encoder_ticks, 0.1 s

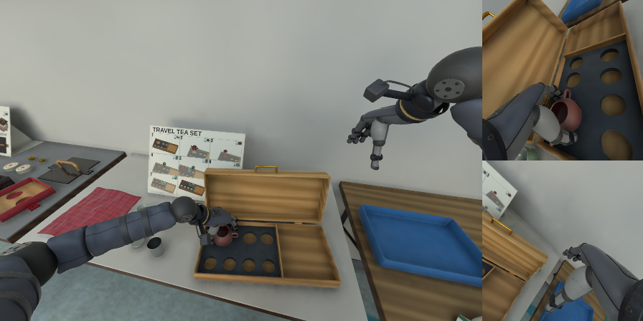R joints 82 55 -47 107 -112 101 -139, 540 -283 389, 0 0 -100, 100 0 0, 96, tips 15 -12 123, 21 106 124, 4 106 125, -13 107 122, -28 104 102. L joints 53 43 -74 103 59 -49 5, 507 89 37, 0 0 -100, -59 81 0, 73, tips 15 -2 125, 24 -90 126, 6 -91 126, -10 -42 56, -22 -42 51. Torso joints 710. Base. Camera 138 5 638, 81 4 -59, 5 -100 0
2986,2670,1515,3270,775,3195,468,96,15,-12,123,21,106,124,4,106,125,-13,107,122,-28,104,102,2651,2534,1207,3225,2718,1485,2103,73,15,-2,125,24,-90,126,6,-91,126,-10,-42,56,-22,-42,51,710,0,0,2048

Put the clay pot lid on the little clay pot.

2987,2670,1515,3269,775,3195,468,96,15,-12,123,21,106,124,4,106,125,-13,107,122,-28,104,102,2651,2534,1208,3225,2718,1485,2103,80,15,1,125,24,-94,126,6,-94,126,-10,-41,62,-22,-40,56,710,0,0,2048
